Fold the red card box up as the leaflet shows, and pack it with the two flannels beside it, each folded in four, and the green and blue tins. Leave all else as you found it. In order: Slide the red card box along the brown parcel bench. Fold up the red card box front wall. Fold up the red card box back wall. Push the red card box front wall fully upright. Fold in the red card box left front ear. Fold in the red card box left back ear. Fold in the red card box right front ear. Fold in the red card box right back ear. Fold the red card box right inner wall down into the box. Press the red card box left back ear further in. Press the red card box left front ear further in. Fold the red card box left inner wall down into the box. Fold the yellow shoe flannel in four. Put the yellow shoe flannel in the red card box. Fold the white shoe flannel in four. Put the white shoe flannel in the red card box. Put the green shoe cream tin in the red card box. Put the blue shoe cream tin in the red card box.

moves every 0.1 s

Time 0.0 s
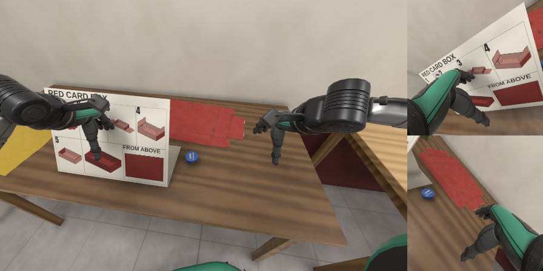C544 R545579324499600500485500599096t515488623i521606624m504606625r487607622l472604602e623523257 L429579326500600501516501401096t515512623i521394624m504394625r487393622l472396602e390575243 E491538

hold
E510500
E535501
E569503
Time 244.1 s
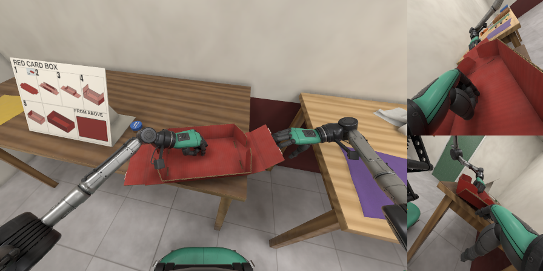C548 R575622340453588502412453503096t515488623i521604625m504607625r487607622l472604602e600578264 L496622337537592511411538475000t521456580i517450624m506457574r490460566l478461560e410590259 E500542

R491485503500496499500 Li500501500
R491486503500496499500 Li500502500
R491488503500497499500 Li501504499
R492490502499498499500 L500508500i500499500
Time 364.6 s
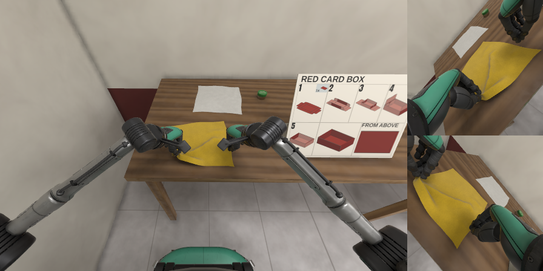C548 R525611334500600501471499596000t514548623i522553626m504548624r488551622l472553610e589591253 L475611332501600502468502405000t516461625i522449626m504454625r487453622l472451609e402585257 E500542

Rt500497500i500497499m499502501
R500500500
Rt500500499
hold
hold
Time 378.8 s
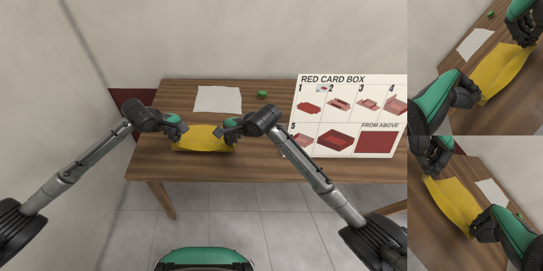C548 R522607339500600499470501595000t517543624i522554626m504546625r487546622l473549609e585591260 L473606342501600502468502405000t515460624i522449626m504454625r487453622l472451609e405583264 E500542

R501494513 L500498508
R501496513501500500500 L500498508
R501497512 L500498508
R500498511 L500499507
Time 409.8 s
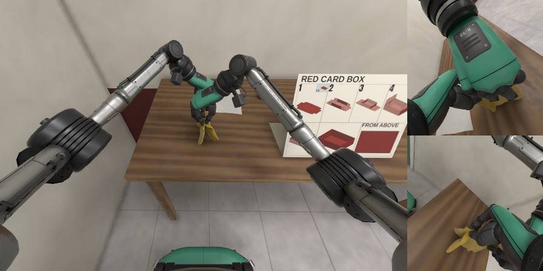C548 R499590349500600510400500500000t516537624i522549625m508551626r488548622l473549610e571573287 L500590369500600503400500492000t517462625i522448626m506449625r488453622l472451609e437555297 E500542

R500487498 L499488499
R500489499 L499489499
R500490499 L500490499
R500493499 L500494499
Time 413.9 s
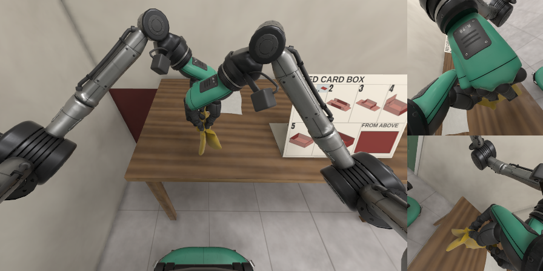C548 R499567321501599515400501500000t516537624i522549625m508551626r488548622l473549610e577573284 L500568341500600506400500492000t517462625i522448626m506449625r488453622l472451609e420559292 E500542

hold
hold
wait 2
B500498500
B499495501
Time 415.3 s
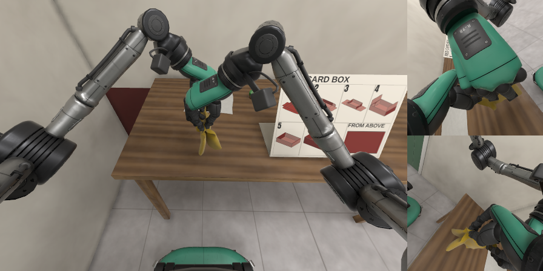C548 R499567321501599515400501500000t516537624i522549625m508551626r488548622l473549610e578573284 L500568341500600506400500492000t517462625i522448626m506449625r488453622l472451609e420559292 E500542

B497469503
B497467503
B496464503
B496461503
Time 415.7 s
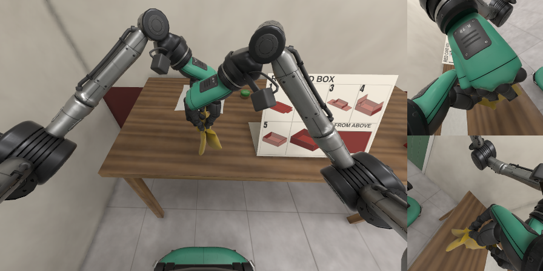C548 R499567321501599515400501500000t516537624i522549625m508551626r488548622l473549610e579573284 L500568341500600506400500492000t517462625i522448626m506449625r488453622l472451609e422559292 E500542

B496459504
B496457504
B495455504
B495452504
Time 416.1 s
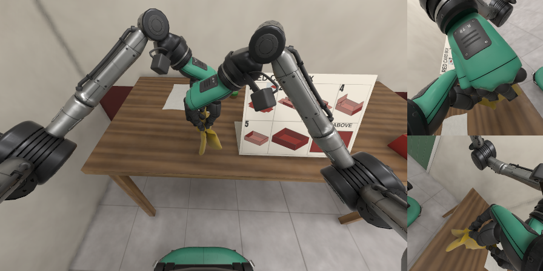C548 R499567321501599515400501500000t516537624i522549625m508551626r488548622l473549610e577573284 L500568341500600506400500492000t517462625i522448626m506449625r488453622l472451609e420559292 E500542

B495450505
B495449505
B495447505
B495445505
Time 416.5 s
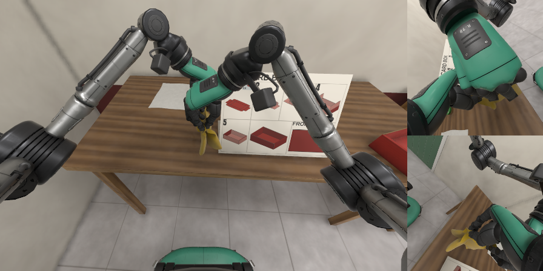C548 R499567321501599515400501500000t516537624i522549625m508551626r488548622l473549610e577573284 L500568341500600506400500492000t517462625i522448626m506449625r488453622l472451609e420559292 E500542

B494444505
B494443505
R500499499 B494441505
B494439506
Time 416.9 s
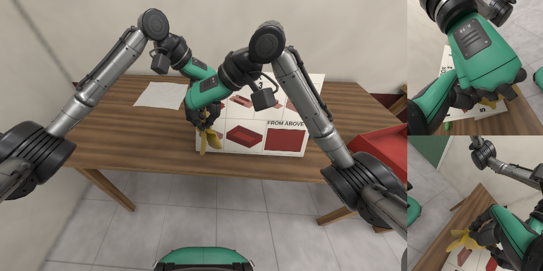C548 R499567321501599515400501500000t516537624i522549625m508551626r488548622l473549610e577573284 L500568341500600506400500492000t517462625i522448626m506449625r488453622l472451609e420559292 E500542

B494438506
B494438506
B494437506
B494436506
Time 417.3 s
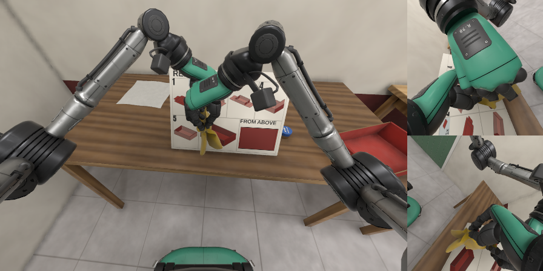C548 R499567321501599515400501500000t516537624i522549625m508551626r488548622l473549610e577573284 L500568341500600506400500492000t517462625i522448626m506449625r488453622l472451609e420559292 E500542

B494436506
B493436506
B493435506
B494435506
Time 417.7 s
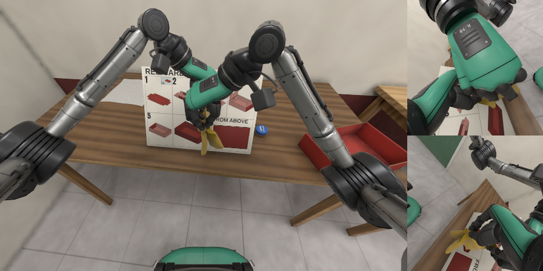C548 R499567321501599515400501500000t516537624i522549625m508551626r488548622l473549610e577573284 L500568341500600506400500492000t517462625i522448626m506449625r488453622l472451609e420559292 E500542

B494435506
B493435506
B493435506
L500499500 B494436505
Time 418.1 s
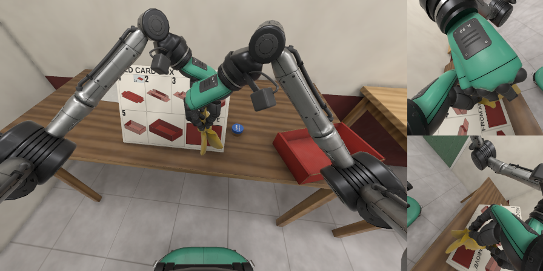C548 R499567321501599515400501500000t516537624i522549625m508551626r488548622l473549610e581573284 L500568341500600506400500492000t517462625i522448626m506449625r488453622l472451609e423559291 E500542

B494437505
B494438506
B494438506
B494439506
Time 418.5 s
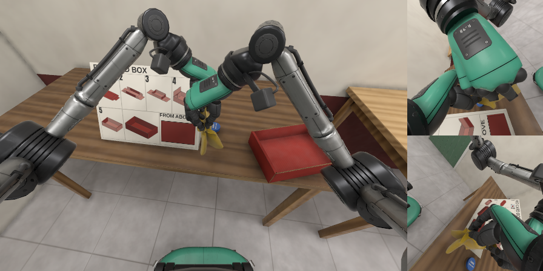C548 R499567321501599515400501500000t516537624i522549625m508551626r488548622l473549610e580573284 L500568341500600506400500492000t517462625i522448626m506449625r488453622l472451609e423559291 E500542

B494440505
B494441505
B494443505
B494445506
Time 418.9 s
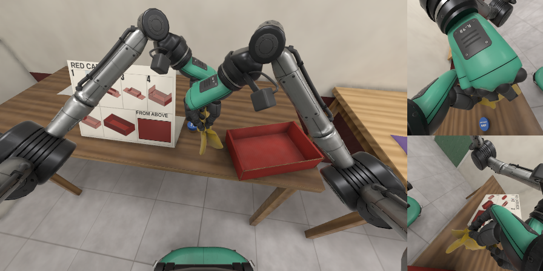C548 R498567321501599515400501500000t516537624i522549625m508551626r488548622l473549610e577573284 L500568341500600506400500492000t517462625i522448626m506449625r488453622l472451609e419559292 E500542

B495446505
B495447505
B495449505
B495451505
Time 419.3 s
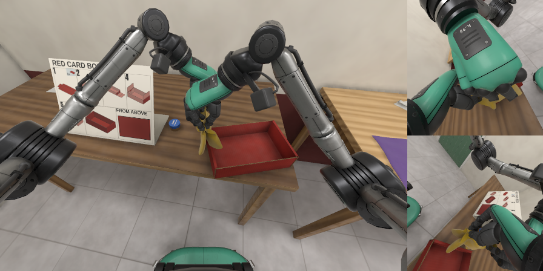C548 R498567321501599515400501500000t516537624i522549625m508551626r488548622l473549610e577573284 L500568341500600506400500492000t517462625i522448626m506449625r488453622l472451609e419559292 E500542

B495453504
B496456504
B496458504
B496460503
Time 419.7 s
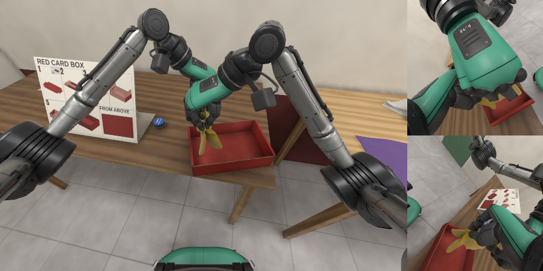C548 R498567321501599515400501500000t516537624i522549625m508551626r488548622l473549610e577573284 L500568341500600506400500492000t517462625i522448626m506449625r488453622l472451609e420559292 E500542

B496462503
B497465503
B497468503
B497470503
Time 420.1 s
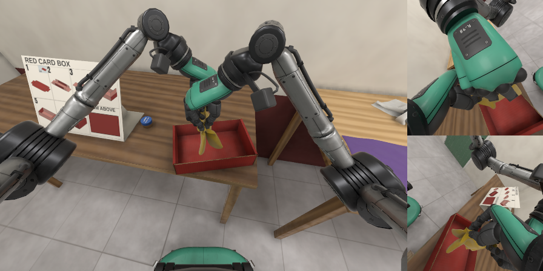C548 R498567321500599515400501500000t516537624i522549625m508551626r488548622l473549610e578573284 L500568341499600506400500492000t517462625i522448626m506449625r488453622l472451609e421559292 E500542

B497473503
B497475502
B498478502
B498481502
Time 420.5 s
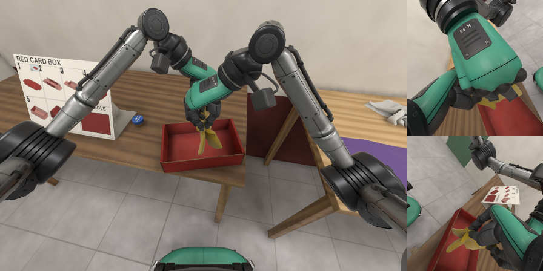C548 R499567321501599515400501500000t516537624i522549625m508551626r488548622l473549610e578573284 L500568341500600506400500492000t517462625i522448626m506449625r488453622l472451609e421559292 E500542

B498484502
B498487501
B499490501
B500493500
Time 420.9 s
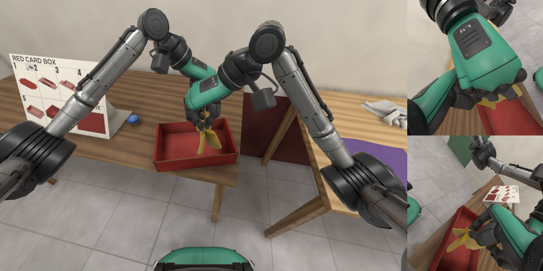C548 R498567321501599515400501500000t516537624i522549625m508551626r488548622l473549610e577573284 L500568341500600506400500492000t517462625i522448626m506449625r488453622l472451609e420559292 E500542

B500496500
hold
hold
hold
